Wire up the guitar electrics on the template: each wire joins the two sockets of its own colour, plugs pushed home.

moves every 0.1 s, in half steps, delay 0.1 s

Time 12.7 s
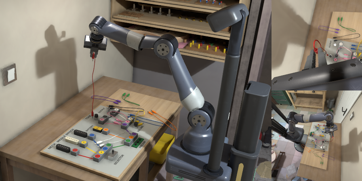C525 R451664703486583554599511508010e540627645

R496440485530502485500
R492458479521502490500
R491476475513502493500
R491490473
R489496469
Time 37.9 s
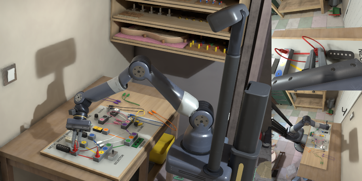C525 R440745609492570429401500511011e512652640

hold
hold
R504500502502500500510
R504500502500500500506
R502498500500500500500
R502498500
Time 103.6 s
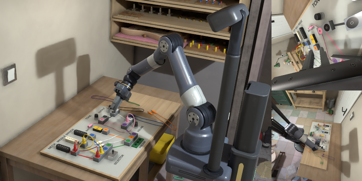C525 R479732683454567442544574551020e548633671

R464498496474538457500
R464498498476540457500
R462498498476540457500
R462500498478540457500
R462500498478540457500
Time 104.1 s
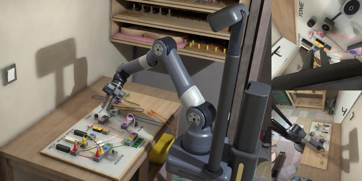C525 R468732682462571440583555511020e541638671

R464498498480542458500
R464498498480542458500
R464500496482544460500
R466510496484542462500
R470524499487536466500
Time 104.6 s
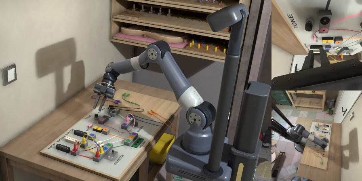C525 R457732681467574441593517468020e534643671

R478540500490526477500
R490554499495516487500
R498550500498506496500
R500536498
R502520500500500500500
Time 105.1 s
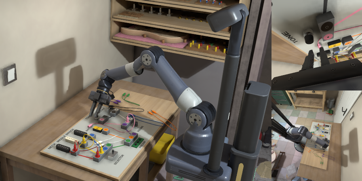C525 R453744681469575442588500453020e527651673

hold
hold
hold
R499500492
R496502481502500500500
R493506467504502498500
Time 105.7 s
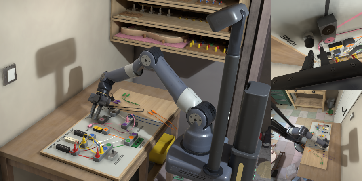C525 R453746680469575442588500453020e527652673

R492506461504502498500
R494506465504500498500
R494508477
R499514490
R502518496
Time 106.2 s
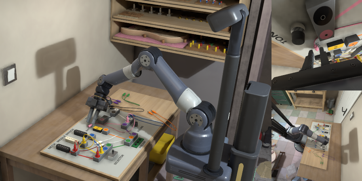C525 R451749672470578445588500452020e525650668

R502514498
R500510500
hold
R502502500
R502502500500500500480
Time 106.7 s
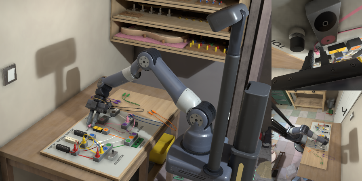C525 R451752672470578444588500452020e524652669

hold
hold
hold
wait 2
R502482498
R502458498
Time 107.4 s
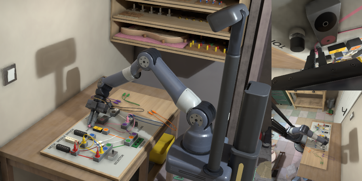C525 R451752672470577444588500452011e524652669

R502430500502500500500
R504414500502500498500
R506416503507498493500
R510426505512494485500
R513456509519494476500
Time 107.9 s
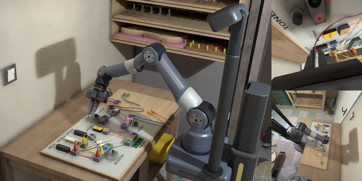C525 R451734672472580446588499453011e529643665

R517482512527494469500
R517496512532496465500
R519498512534498465500
R519500512538500466500
R519500512542502466500
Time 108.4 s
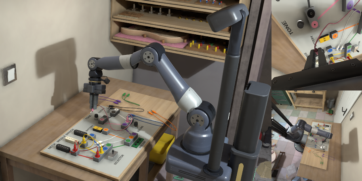C525 R455728675500595468588485455011e526642658

R519500514544504466500
R519498514544506468500
R519498514548508469500
R521498512549508471500
R521498512551508473500
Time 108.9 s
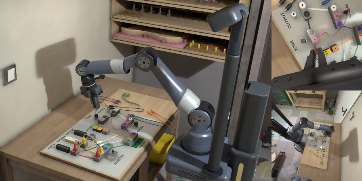C525 R460729679530595508580479443011e519646650

R519496514553508475500
R517500514555508478500
R517504512550508479500
R513524509540504484500
R509542507525502491500
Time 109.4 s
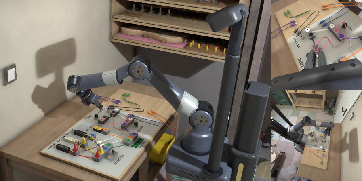C525 R464729682552572546571494430011e511654641

R508544503512500497500
R504534500504500500500
R502518500
hold
hold
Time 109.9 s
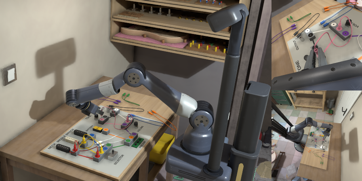C525 R465739683555563554570500429011e507661640

hold
R504502500498500500500
R506508499
R506508499
R504506498
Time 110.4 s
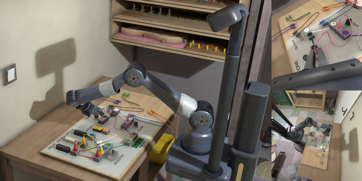C525 R466740683555564554570499429011e507661640

R502506500
R502508500
R502508502
R502508500
hold
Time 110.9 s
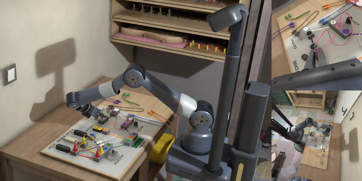C525 R466742683555564554570499429011e506662640

hold
R502502500498500502500
hold
R502504500
R502508500
R502516500
